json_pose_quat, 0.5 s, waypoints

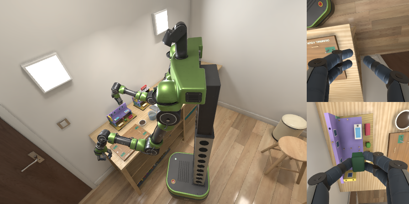R 705 -250 1092, 0 0 -100, -87 49 0, 14, tips 0 -15 144, 12 16 146, -12 15 145. L 604 300 1018, 0 0 -100, 69 73 0, 19, tips 0 19 145, 12 -17 147, -12 -17 147. Base. Camera -25 711 2005, 26 -71 -65, -96 -22 -16
{"right": {"position": [0.705, -0.250, 1.092], "rotation": [0.000, 0.505, -0.863, -0.001], "gripper": 0.014, "thumb": [0.000, -0.015, 0.144], "index": [0.012, 0.016, 0.146], "middle": [-0.012, 0.015, 0.145]}, "left": {"position": [0.604, 0.300, 1.018], "rotation": [0.002, -0.369, -0.929, 0.001], "gripper": 0.019, "thumb": [0.000, 0.019, 0.145], "index": [0.012, -0.017, 0.147], "middle": [-0.012, -0.017, 0.147]}, "base": [0.000, 0.000, 0.000]}

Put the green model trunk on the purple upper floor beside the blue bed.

{"right": {"position": [0.717, -0.222, 1.031], "rotation": [0.020, 0.508, -0.861, -0.015], "gripper": 0.000, "thumb": [0.000, 0.004, 0.135], "index": [0.012, -0.001, 0.139], "middle": [-0.012, -0.004, 0.137]}, "left": {"position": [0.604, 0.301, 1.018]}}
